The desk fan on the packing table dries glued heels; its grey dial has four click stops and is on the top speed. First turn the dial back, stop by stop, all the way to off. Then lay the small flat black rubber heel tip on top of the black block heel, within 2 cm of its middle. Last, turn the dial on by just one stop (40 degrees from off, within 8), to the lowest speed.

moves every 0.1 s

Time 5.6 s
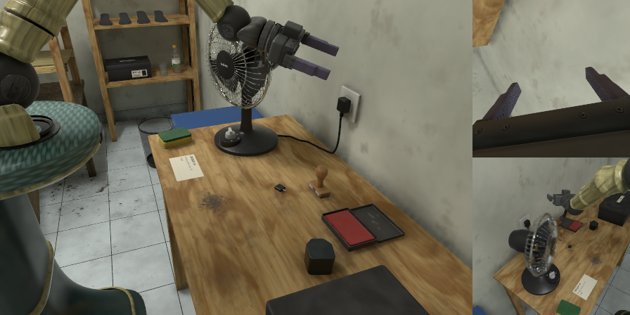C531 R551554435591530470535484592110e439485454

hold
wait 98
R495502499505503502500
R490505497510507504494
R483509496516510506500
R477513495521513508494
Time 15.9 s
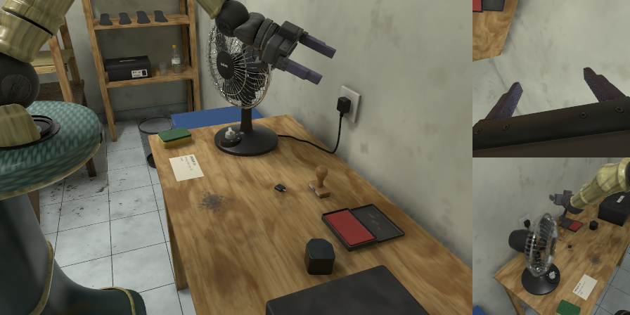C531 R547557434586539467545473585104e437483453

R473516495523514511500e490486488
R470518498523514512495e494482477
R468520500523514513500
R466521502524513515494
R462523506526512516500
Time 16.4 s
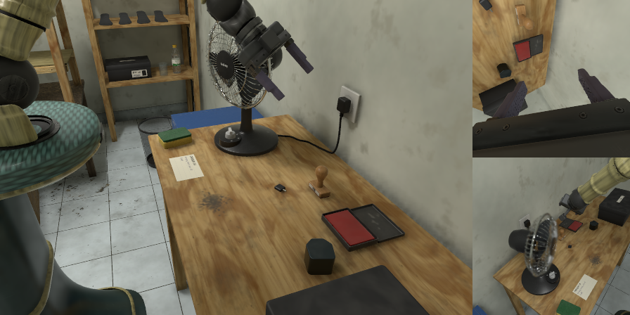C531 R531567433565571472572456554087e434474440

R459524509528512516494
R458525514530513515500
R459526519530514513494
R461528524530516511500
R463530527530519509495
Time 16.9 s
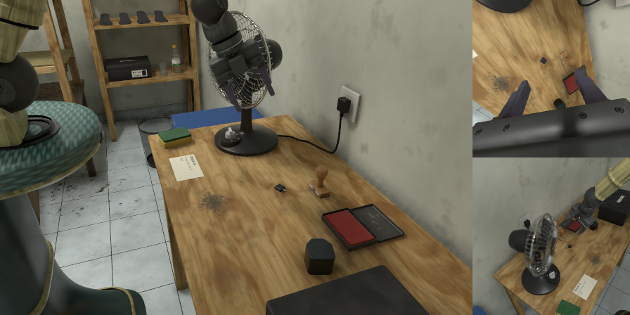C531 R509580442541591504591458508075e436468421

R466532531528523506500
R467533534526526504494
R468533538523528503500
R471530538520530502494
R475527538518531499500
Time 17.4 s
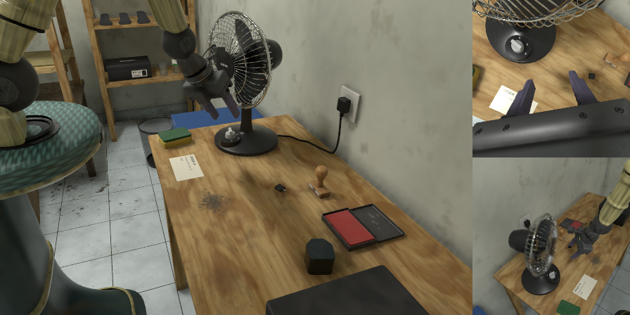C531 R491598461544586526581475447058e440474432

R478525538516532497500
R482521535514532494500e490526558
R487518532512533491500e483528558
R492514526509532489500
R496511521507531488500
